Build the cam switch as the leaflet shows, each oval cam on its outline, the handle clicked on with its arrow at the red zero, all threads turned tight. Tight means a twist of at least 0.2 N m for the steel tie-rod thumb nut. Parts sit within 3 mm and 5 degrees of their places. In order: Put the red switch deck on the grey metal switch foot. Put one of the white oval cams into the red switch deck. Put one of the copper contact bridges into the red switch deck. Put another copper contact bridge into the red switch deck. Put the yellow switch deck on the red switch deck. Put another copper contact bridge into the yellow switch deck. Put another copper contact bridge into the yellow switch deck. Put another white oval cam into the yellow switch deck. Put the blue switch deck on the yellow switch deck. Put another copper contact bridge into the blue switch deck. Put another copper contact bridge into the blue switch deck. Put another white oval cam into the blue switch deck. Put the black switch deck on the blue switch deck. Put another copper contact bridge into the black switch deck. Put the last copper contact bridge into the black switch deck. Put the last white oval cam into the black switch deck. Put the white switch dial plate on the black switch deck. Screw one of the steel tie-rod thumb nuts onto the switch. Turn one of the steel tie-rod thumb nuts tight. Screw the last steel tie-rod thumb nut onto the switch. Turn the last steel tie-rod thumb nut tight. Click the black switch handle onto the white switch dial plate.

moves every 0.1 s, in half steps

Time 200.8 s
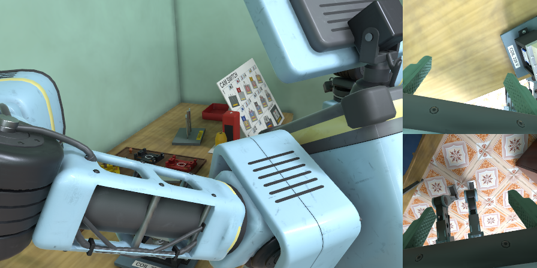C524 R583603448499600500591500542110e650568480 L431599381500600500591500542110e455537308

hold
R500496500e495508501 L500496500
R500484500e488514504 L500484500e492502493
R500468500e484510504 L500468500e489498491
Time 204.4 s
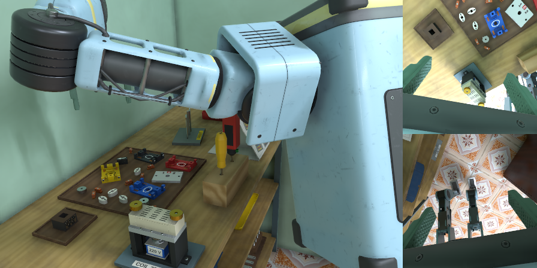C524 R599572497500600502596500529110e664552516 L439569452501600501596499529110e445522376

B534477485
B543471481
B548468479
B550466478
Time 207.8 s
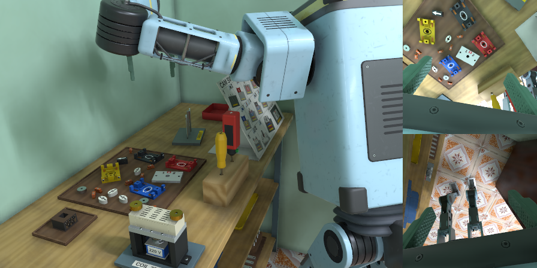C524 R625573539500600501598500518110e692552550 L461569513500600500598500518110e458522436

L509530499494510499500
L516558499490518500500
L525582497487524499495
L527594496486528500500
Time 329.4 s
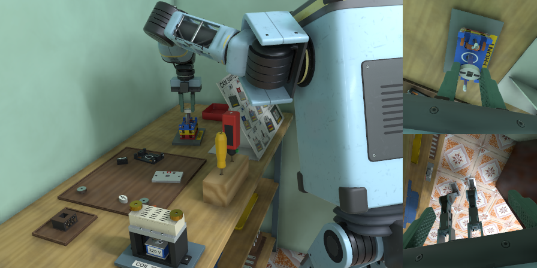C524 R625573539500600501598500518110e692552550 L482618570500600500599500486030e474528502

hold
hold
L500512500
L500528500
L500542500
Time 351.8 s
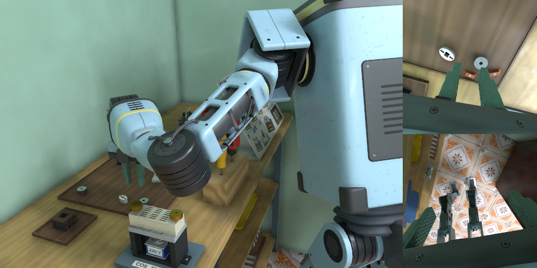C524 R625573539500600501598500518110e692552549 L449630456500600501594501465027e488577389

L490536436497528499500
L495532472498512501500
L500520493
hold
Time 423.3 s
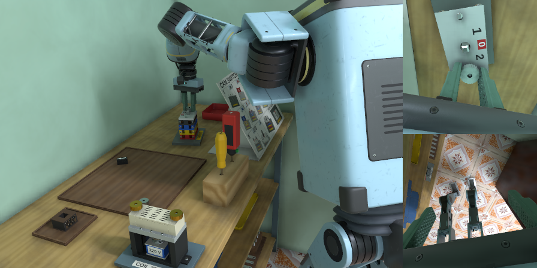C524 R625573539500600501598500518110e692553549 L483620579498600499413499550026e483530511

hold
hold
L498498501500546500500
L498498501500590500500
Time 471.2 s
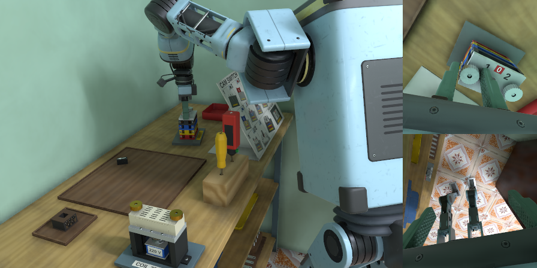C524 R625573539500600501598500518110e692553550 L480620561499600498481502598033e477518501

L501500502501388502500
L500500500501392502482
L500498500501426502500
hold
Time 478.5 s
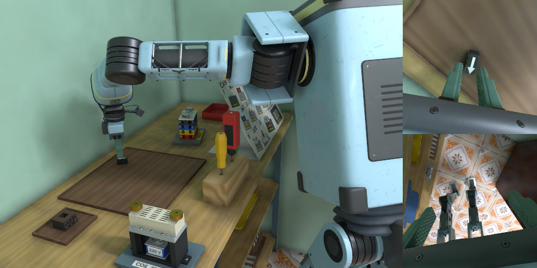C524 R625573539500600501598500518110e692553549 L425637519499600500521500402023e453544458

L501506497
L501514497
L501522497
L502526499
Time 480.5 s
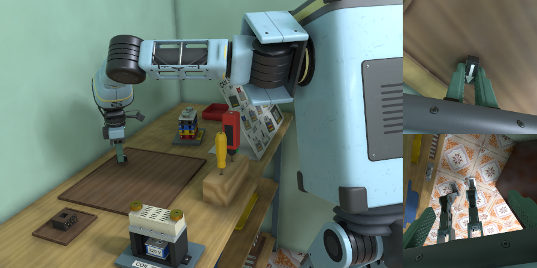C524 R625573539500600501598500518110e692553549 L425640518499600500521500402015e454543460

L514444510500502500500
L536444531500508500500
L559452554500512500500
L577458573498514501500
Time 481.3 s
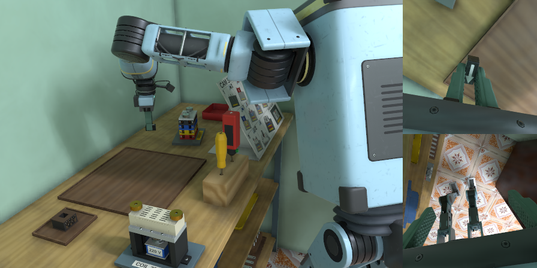C524 R625573539500600501598500518110e692553549 L451621542499600500505500400015e457533473

L591468583500516500500
L591466583500516500500
L589468580500516500500
L584476576500514500500
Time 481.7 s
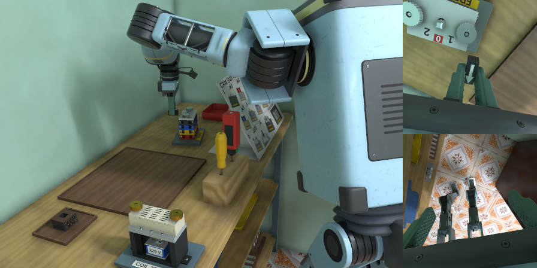C524 R625573539500600501598500518110e692553549 L471614560499600500493500400015e466527490

L570488563500512500500
L547502543502508499500
L523512523502504499500
L508512509
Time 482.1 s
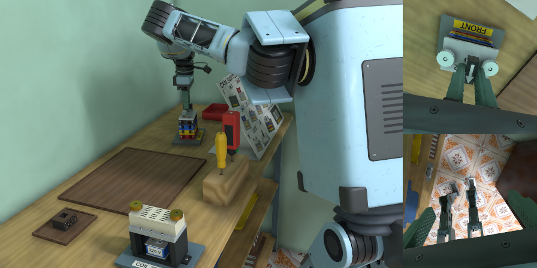C524 R625573539500600501598500518110e692553549 L481614570499600500487500401015e473527500

hold
hold
hold
L499502498
L497504499502502499500
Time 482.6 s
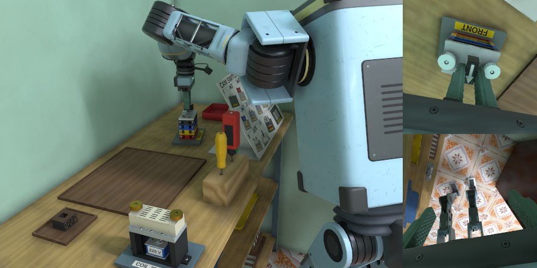C524 R625573539500600501598500518110e692553549 L482614570499600500486500401015e473528501

L498508501
L500510500
L500510500
L500510500
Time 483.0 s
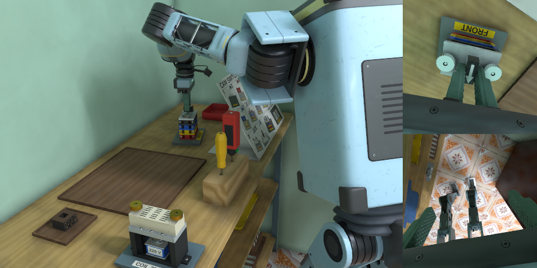C524 R625573539500600501598500518110e692553549 L482616570499600501486501401015e473529501

L500510500
L500510500
L500510500
L500508500
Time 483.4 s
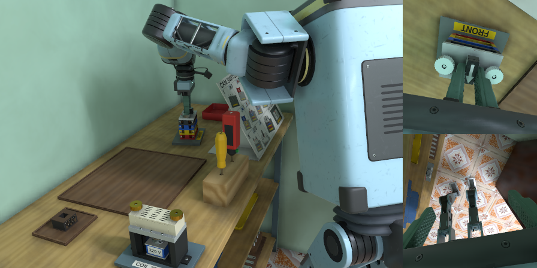C524 R625573539500600501598500518110e692553549 L482618570499600501486501401015e473530501

L500500500
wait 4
L500504500
L500506500
L500510500
L500516500
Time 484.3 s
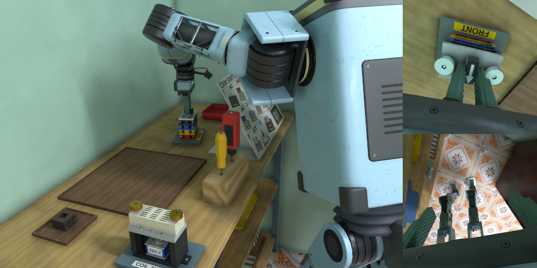C524 R625573539500600501598500518110e692553549 L482618570499600501486501401015e473530501

L500520500
L500524500
L500528500
L499532498
hold
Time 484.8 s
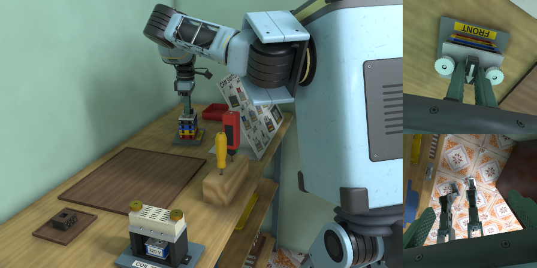C524 R625573538500600501598500518110e692553549 L482618570499600501486501401015e473530502

hold
L499536498
L499538498
L499542498
L500544500
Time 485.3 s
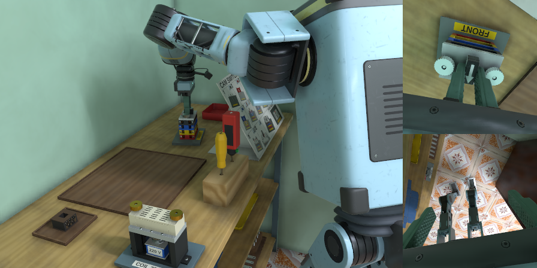C524 R625573538500600501598500518110e692553549 L482619570499600501486501401015e473530502

hold
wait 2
L500536500
L500528500
L500518500
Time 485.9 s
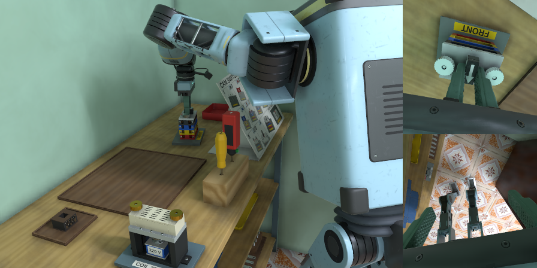C524 R625573538500600501598500518110e692553549 L482619570499600501486501401015e473530502

L500508500
L500500500
L500494500
hold
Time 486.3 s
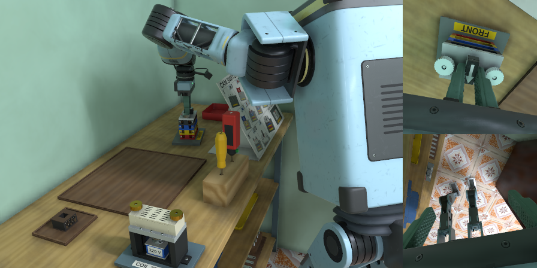C524 R625573539500600501598500518110e692553550 L482619570499600501486501401015e473530501

L500492500
hold
hold
L500496500500500500510
L500496500500500500506
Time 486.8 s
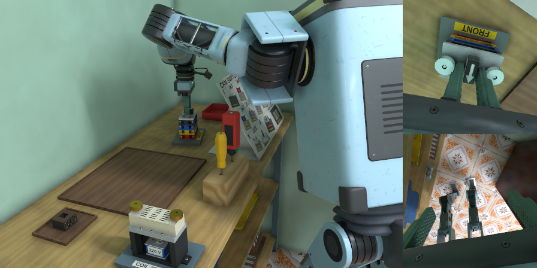C524 R625572539500600501598500518110e692553549 L482618570499600501486501401025e473530501

L500488500
L500478500
L500456500
L497438499
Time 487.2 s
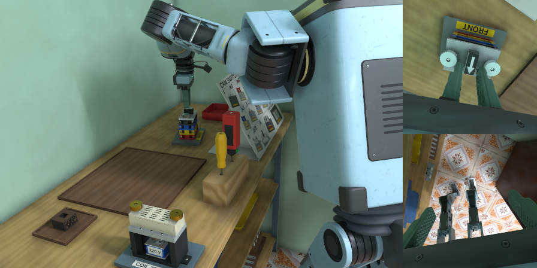C524 R625573539500600501598500518110e692553549 L481610570499600501486501401021e472527500

L487424499
L478420500
L475418503
L473424504
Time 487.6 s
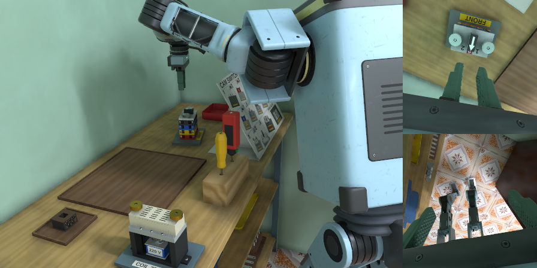C524 R625573539500600501598500518110e692553549 L477593571499600501486501401021e472520496

L481442504
L487464502
L494484502
L498496501
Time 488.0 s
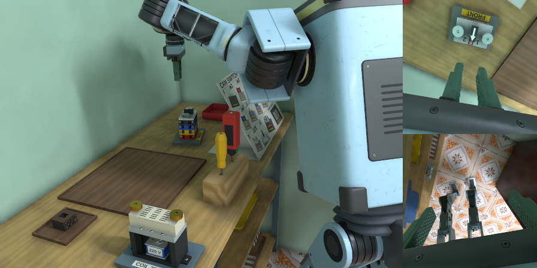C524 R625573539500600501598500518110e692553549 L475586571499600501486501401021e472518495

L500500500
hold
hold
hold
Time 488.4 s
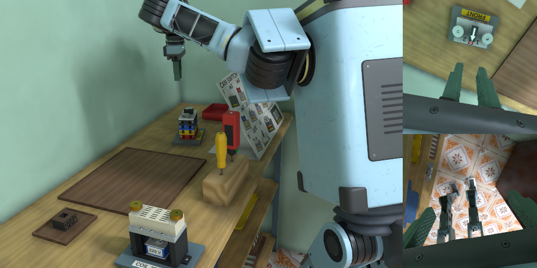C524 R625573539500600501598500518110e692553549 L474586571499600501486501401021e472518495

L500502500
hold
L500502500
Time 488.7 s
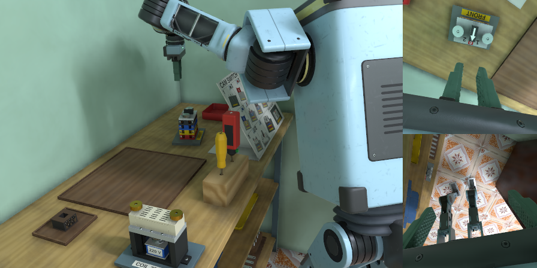C524 R625573539500600501598500518110e692553549 L475586571499600501486501401021e472518495

hold
hold
hold
hold
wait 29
done
